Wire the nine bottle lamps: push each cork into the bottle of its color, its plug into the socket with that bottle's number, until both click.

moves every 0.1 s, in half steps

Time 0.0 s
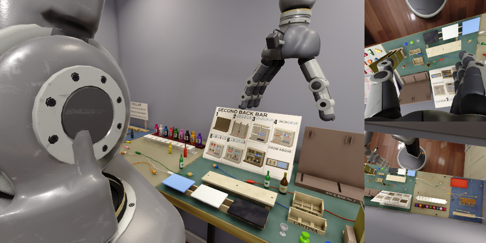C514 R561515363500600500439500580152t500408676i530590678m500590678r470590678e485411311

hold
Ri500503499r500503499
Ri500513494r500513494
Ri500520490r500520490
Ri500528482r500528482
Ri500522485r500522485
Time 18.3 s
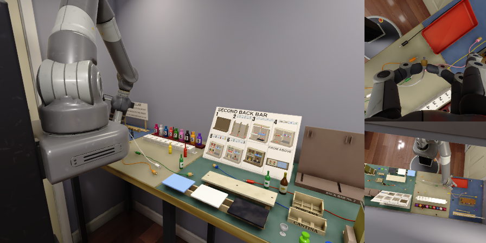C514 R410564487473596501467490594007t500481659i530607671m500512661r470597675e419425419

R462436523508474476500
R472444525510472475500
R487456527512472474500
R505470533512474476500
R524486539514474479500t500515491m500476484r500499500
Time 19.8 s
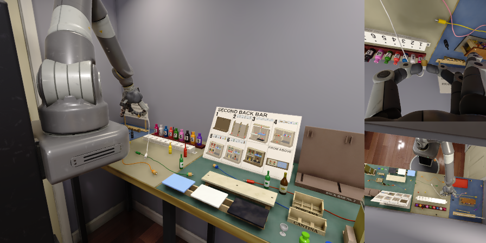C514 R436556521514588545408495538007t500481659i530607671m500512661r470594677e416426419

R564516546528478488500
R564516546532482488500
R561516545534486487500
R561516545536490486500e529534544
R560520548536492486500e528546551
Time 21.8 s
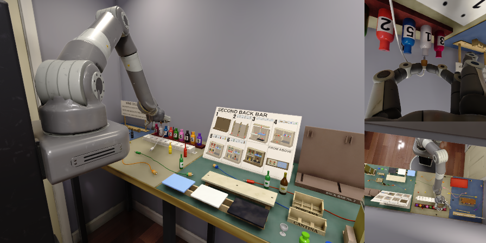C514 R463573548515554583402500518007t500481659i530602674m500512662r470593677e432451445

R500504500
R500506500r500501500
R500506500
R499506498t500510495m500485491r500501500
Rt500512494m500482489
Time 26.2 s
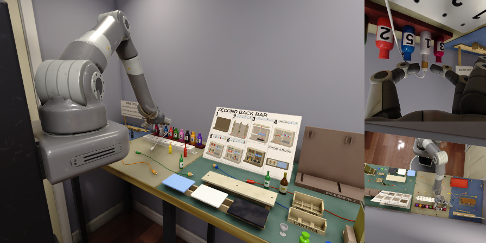C514 R463577548514553583402499518022t500476658i530623659m500522661r470623659e433453447

R499480498t500499500m500501500
R498458492496500500500
R497446477486502503500
R495448464479502506500
R493470459471502510500
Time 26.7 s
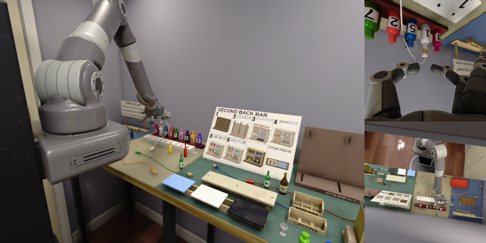C514 R462566542513563577402498518024t500475658i530623659m500522661r470623659e433442439

R492496457467504510500
R492510457464504509500
R492514457462502510500
R495514455463502512500
R495516455465504511500
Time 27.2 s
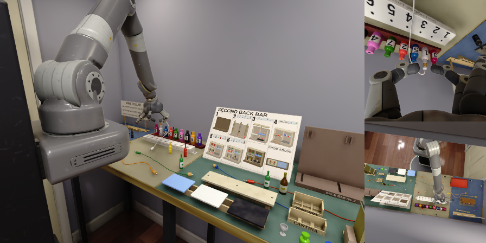C514 R461569529509585552403496522024t500475658i530623659m500523661r470623659e444435431

R492516457465504511500
R490514458464502514500
R494514456464502514500
R494516456464502514500
R490516458464502514500
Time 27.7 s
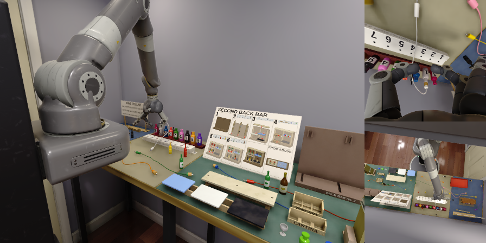C514 R458573516500598521404494526024t500475658i530623659m500523661r470623659e456437430

R490516458464502514500
R491516455465500515500
R494516456467502514500
R492516457467502514500
R494516461468500512500
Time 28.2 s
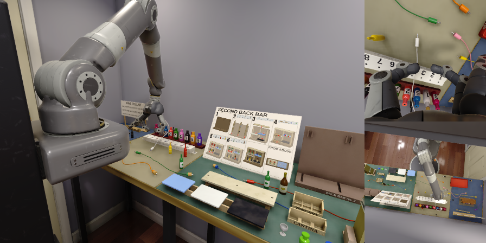C514 R455577504487599490405491529024t500475658i530623659m500523661r470623659e462444434

R495512469476500510500
R496508479484500508500
R497502490491500504500
R498500496
hold
hold
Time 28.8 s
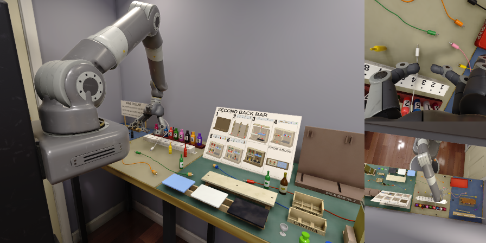C514 R455578500483596480405490530024t500475658i530623659m500523661r470623659e464449437

R501504497494500501500
R502508495487500505500
R504512491480500510500
R506514490475500513500
R507516487471498513500
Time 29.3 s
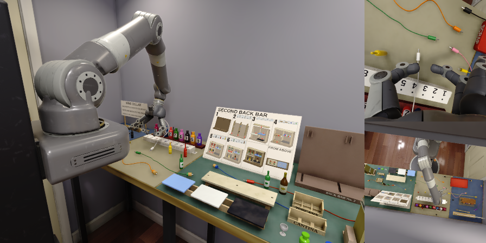C514 R455581498477591467406488532024t500475658i530623659m500523661r470623659e466457442

R504516487471498513500
R504518487471498513500
R506522486471498513500
R506532486471498513500
R505538488474498511500
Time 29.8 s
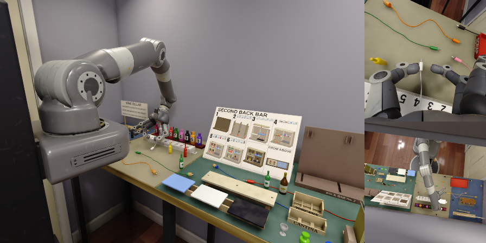C514 R457586493468575443407485534024t500475658i530623659m500523661r470623659e467479452

R501540493484498508500
R500536496
R501520497
R500506500
hold
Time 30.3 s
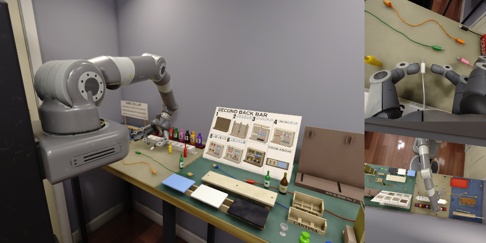C514 R457593492465570437407485534024t500475658i530623659m500523661r470623659e467490454

hold
R502508499509502496500t500505500i500502498m500495500r500502498
R502518499519504493500m500494500
R500518500515502495500t500505500
R500516500508500498500t500504500m500494500
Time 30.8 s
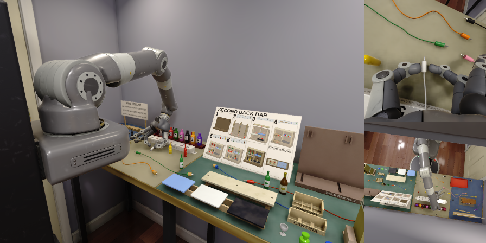C514 R457597492467576444407485534014t500480658i530622659m500517661r470622659e469485453

R498512501504500498500t500503500m500494500
Rt500503500m500494500
Rt500504499m500494499
Rt500504499m500494499
Rt500501500m500499500
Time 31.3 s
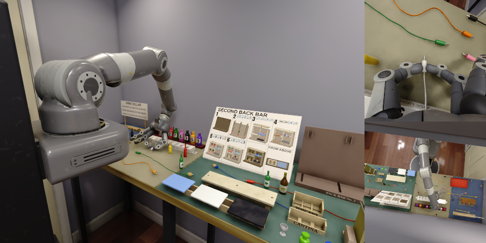C514 R457598493468577445407485534005t500483659i530622659m500511661r470622659e469484452

Rt500504497i500501499m500492495r500501499
Rt500509494i500497502m500484490r500497502
Rt500513492i500493505m500479486r500493505
Ri500492506r500492506
Rt500514491i500494504m500478486r500494504
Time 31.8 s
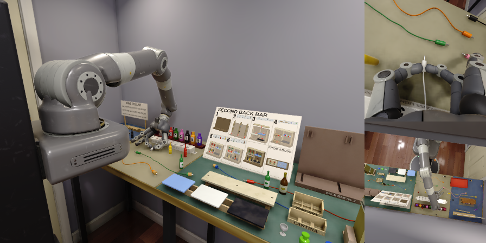C514 R457598492468577445407485534004t500482659i530610669m500510661r470610669e469484452

Ri500498502r500498502
hold
hold
R502482499i500500499r500499501
R501462502504500498500i500498501r500498502
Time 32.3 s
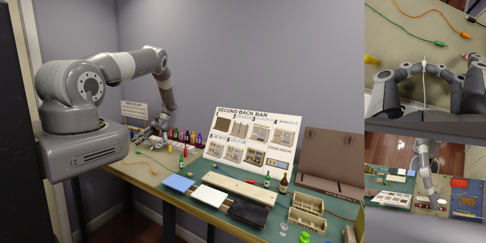C514 R457595493468578446407485534004t500482659i530608670m500510661r470610669e469483452

R498454510513496494500i500496502
R495458516520492490500i500493504
R493470521526490489500r500498501
R493482526529490487500i500495503r500497502
R495490525532490488500i500496502r500496502
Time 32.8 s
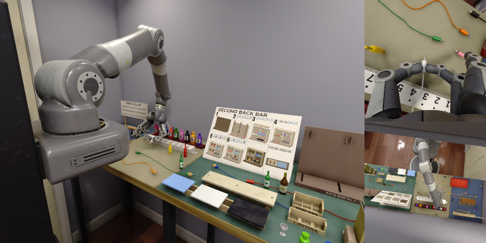C514 R456587499480591463403488523004t500482659i530601674m500510661r470605672e466466447

R493492526535488489500
R495492525535488489500
R494492523533488490500i500498500m500479486r500497501
R492492524534488492500
R495492525535486494500i500498501r500496502
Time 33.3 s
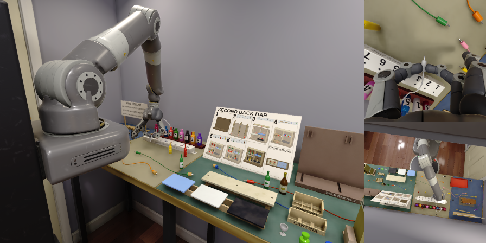C514 R454586506491599492401492508004t500482659i530597675m500510661r470600674e464451440

R496492524535486494500i500498501r500495502
R495494525533488495500
R492494524534486496500
R492494524535486498500
R495492525535486498500
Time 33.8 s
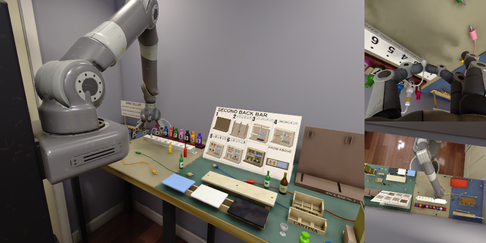C514 R452584514494597523400496493004t500482659i530595676m500510661r470595676e463443433

R496492524535486498500
R496494524534486501500
R496494522534484501500
R496494524535484503500
R495494525535486503500
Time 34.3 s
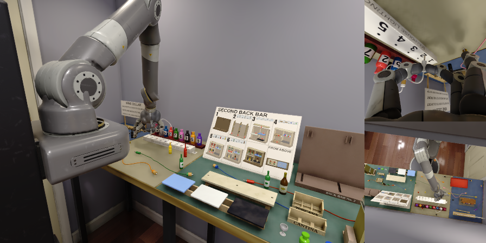C514 R451582521488585552402500478004t500482659i530595676m500510661r470595676e466441430

R495496525533486503500
R494498528532484506500e552532501
R491504536530486505500e557544507
R489510541525488505500e544550516
R487516540515492504500
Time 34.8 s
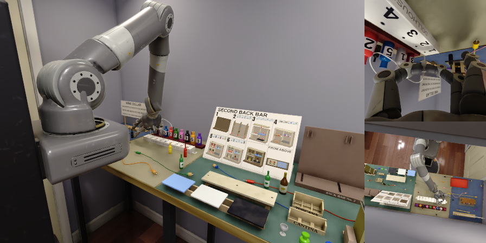C514 R448582531477568570406503467004t500482659i530595676m500510661r470595676e476450432

R489516532
R494510519503500501500
hold
hold
hold
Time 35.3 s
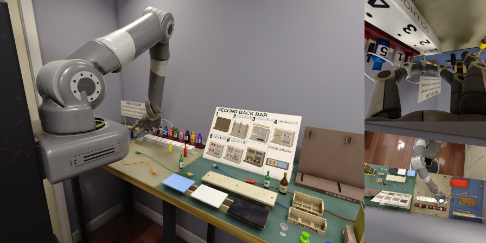C514 R447584535477567571406503466004t500482659i530595676m500510661r470595676e476454435

R501506497497500499500
R501510497495500498500
R501510497
R499508498
R500508500
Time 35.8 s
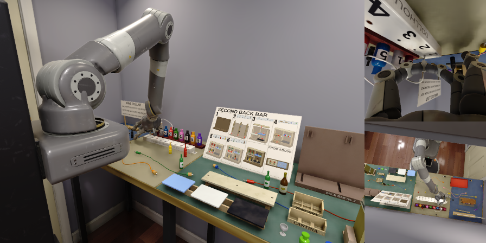C514 R447586534477569569406503466004t500482659i530595676m500510661r470595676e476455436

R500510500
R500510500
R500510500
hold
R501508497
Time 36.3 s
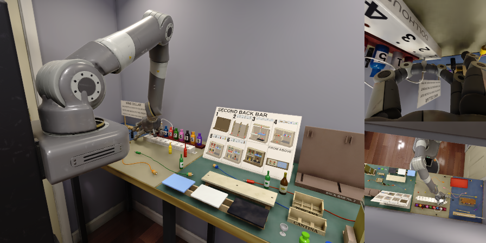C514 R447588535477568569406503466004t500482659i530595676m500510661r470595676e476456437

hold
hold
R502510499
R502512499
hold
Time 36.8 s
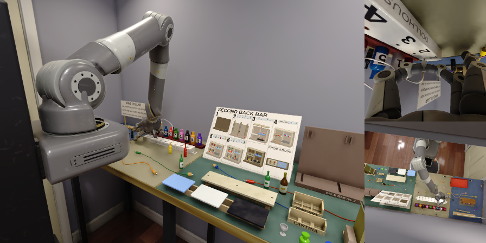C514 R447589535477568569406503466004t500482659i530595676m500510661r470595676e476457437

hold
R500500500500500500500
hold
hold
hold
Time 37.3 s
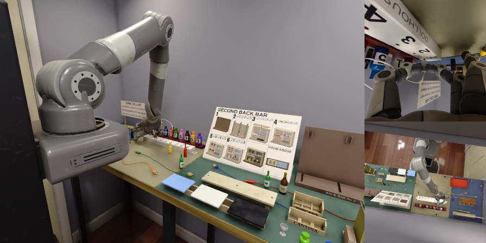C514 R447589535477568569406503466004t500482659i530595676m500510661r470595676e476457437

Rt500513491m500482489r500499500
Rt500506497m500492496
Rt500499500m500501500r500501500
Rt500498500m500502500r500501500
Rt500496500m500504500
Rt500495500m500505500
Ri500512494m500507500r500512494
Rt500499499i500519489r500518489
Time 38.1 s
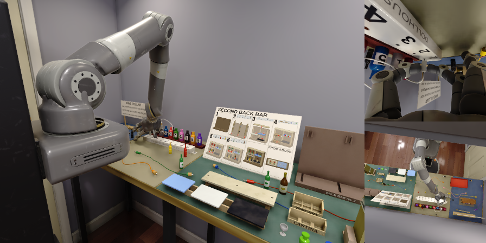C514 R447589535477568569406503466013t500478659i530597675m500515661r470598675e476457437

Rt500501499i500520488m500503499r500522486
Ri500516489r500516489
Ri500513490r500511492
R500502500497500499500r500507494
R501504502496500500500
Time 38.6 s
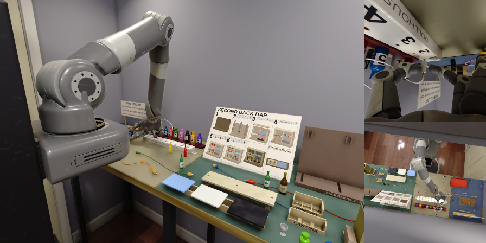C514 R447589534477569569406503466015t500479658i530622659m500518660r470621660e476457437

R500502504491500500500i500503498r500503497
R499498507486500498500
R498494510484500499500
R500494509484500499500
R502496504488500499500
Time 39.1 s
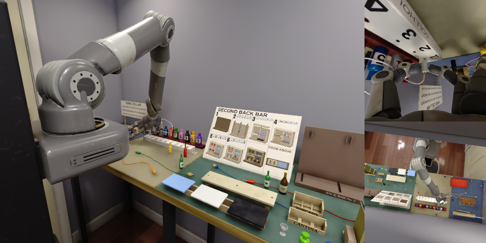C514 R447589536478577560406500466015t500479658i530625657m500518660r470624657e477457437

hold
hold
hold
Rt500503500m500498500
Rt500505500m500495500
Rt500505500
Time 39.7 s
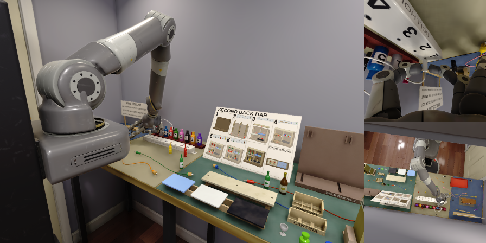C514 R447588536478578558406499466012t500481658i530625657m500516660r470624657e478457436

Rt500504500m500495500
Rt500501499m500497499
Rt500507496i500496503m500487493r500496503
Rt500513492i500493506m500479487r500494505
Rt500516491i500493506m500476484r500492506
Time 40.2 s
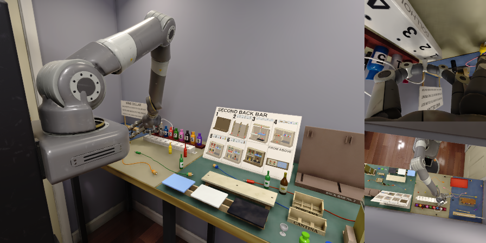C514 R447589536478578558406499466006t500484658i530621660m500513660r470621659e478457436

Rt500515491i500492506m500476485r500492506
Rt500515491i500492506r500492506
Ri500492506m500476484r500492505
R500502500t500515490i500492505m500475484r500492505
R501508502i500492505r500492505
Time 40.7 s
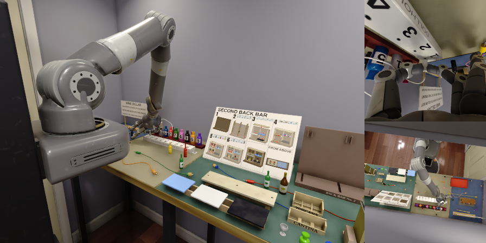C514 R447589536478578558406499466005t500484658i530610668m500513660r470610667e478457436

R500512500i500492505r500494504
R500516500i500492505r500494504
R500520500t500515491r500494504
R502522499i500496502r500493504
R502522499i500499500r500493504
